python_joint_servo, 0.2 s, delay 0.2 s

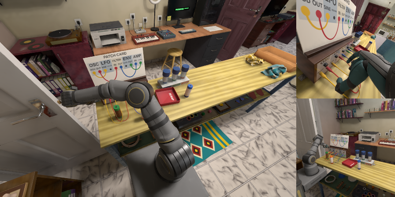R joints -8 49 55 79 -79 98 159, 514 228 148, 41 2 -91, 14 -99 4, 34, tips 13 8 95, 13 73 96, 5 36 63. Torso joints 522. Base. Camera 11 131 669, 59 -24 -77, -37 -93 0
arm.servo_j([-0.144, 0.864, 0.962, 1.374, -1.383, 1.702, 2.772])
arm.gripper.move(0.034)
arm.move_thumb(0.013, 0.008, 0.095)
arm.move_index(0.013, 0.073, 0.096)
arm.move_middle(0.005, 0.036, 0.063)
torso.move(0.522)
base.move(0.000, 0.000, 0.000)

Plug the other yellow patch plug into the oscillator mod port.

arm.servo_j([-0.018, 0.715, 1.052, 1.531, -1.308, 1.633, 2.732])
arm.gripper.move(0.040)
arm.move_thumb(0.013, 0.003, 0.097)
arm.move_index(0.013, 0.076, 0.098)
arm.move_middle(0.005, 0.036, 0.062)
